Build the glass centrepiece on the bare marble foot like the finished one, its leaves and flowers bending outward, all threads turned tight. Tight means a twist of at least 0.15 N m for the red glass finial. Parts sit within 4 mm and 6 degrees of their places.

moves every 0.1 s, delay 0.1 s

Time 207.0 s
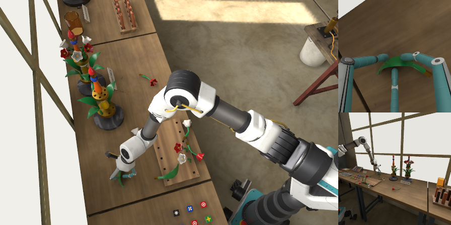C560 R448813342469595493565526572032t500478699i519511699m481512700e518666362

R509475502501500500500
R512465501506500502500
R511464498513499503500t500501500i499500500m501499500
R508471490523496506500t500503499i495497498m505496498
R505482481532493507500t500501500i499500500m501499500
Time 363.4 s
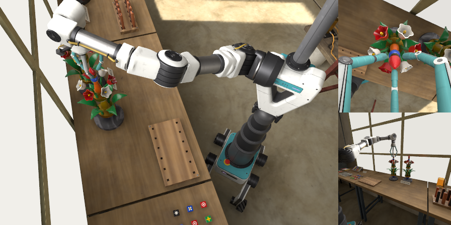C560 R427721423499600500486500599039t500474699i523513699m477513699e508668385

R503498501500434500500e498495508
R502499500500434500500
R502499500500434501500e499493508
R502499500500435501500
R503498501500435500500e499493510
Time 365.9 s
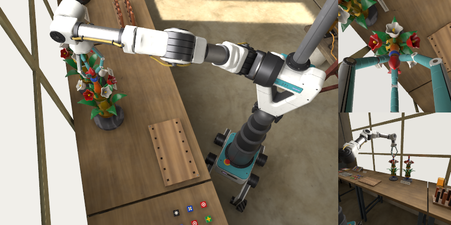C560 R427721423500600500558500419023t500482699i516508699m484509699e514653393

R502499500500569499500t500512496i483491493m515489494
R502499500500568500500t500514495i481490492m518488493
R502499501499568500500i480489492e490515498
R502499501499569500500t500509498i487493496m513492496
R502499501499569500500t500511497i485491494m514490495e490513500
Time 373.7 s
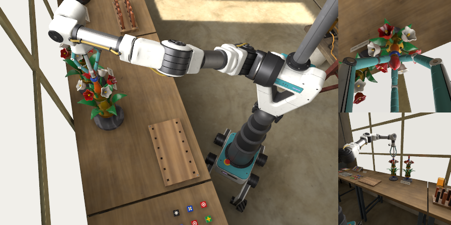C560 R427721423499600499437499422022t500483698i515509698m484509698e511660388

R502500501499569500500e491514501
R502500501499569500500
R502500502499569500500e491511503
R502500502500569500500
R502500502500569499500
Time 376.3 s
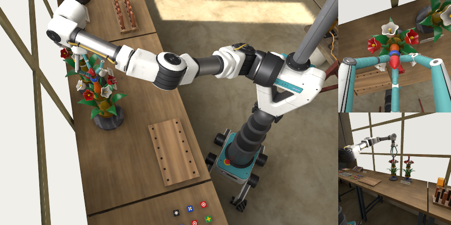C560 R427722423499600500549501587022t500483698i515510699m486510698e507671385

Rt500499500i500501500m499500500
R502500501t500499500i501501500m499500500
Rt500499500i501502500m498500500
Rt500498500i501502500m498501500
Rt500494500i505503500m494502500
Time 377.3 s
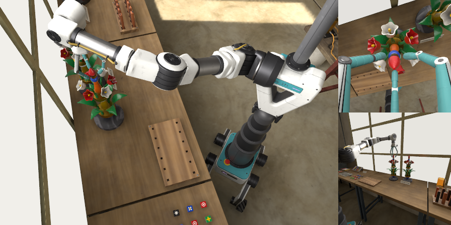C560 R427722423499600500550501587044t500471699i524515699m476514699e507671385

R502471500
R503456501
R503449501
R503451501
R503459501e496483529
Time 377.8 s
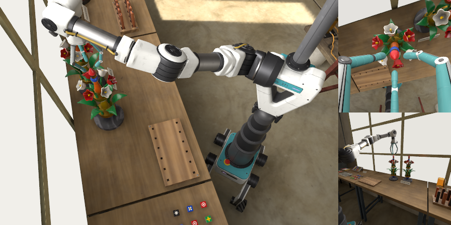C560 R427708423499600500550501587044t500471699i525515699m475514699e507666389

R502474501
R502486501
hold
hold
hold
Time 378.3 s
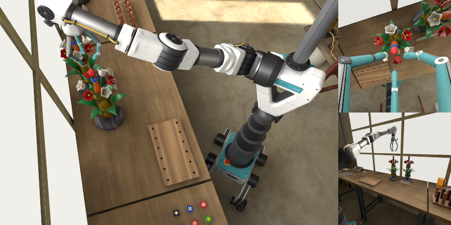C560 R427699423499600500550501587044t500471699i525515699m475514699e507661396

R503499500
hold
hold
hold
hold
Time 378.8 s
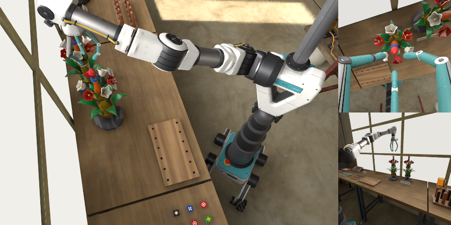C560 R427699423499600500550501587044t500471699i525515699m475514699e507661395

hold
hold
hold
hold
hold
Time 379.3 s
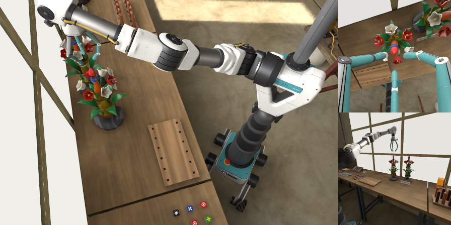C560 R427699423499600500550501587044t500471699i525515699m475514699e507661395

done
